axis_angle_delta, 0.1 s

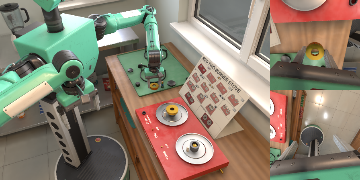R 422 -300 482, -1 0 -100, -30 -95 0, 110. L 395 323 140, 0 0 -100, -82 -58 0, 54. Base. Camera 876 -677 1055, -40 65 -65, 87 49 -6

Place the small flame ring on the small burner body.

right position: -0.1 0.0 0.0; rotation: 0.76 -0.64 0.11 0.1
left position: 4.1 -3.3 0.6; rotation: -0.25 -0.97 0.06 0.2; gripper: 4.3
base: 0.0 0.0 0.0
